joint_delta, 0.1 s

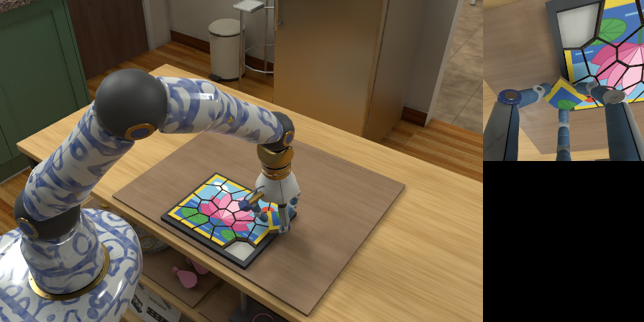R joints 78 35 52 110 -36 47 -56, 410 -287 62, 9 -1 -100, 66 75 5, 45, tips 0 -30 146, 27 15 146, -26 15 147. Torso joints 504. Base. Camera -230 -684 828, 62 48 -62, 60 -80 -2

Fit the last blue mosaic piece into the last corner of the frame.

R623490590579499486268485t500508497i489494496m512493496
